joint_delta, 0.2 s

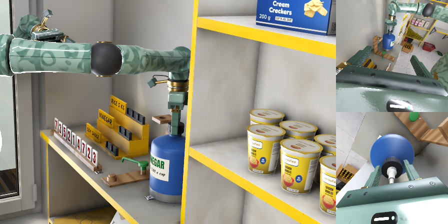R joints 95 36 -101 53 -114 99 -153, 597 -347 1046, 0 0 -100, 66 75 0, 62. L joints 32 31 0 117 -113 97 -64, 444 153 1219, 25 -93 -28, -97 -24 -5, 110. Torso joints 412. Base. Camera -298 -1544 1539, 56 78 -28, 82 -57 5

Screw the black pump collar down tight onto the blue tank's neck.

R502499497498503499470480 B500500500
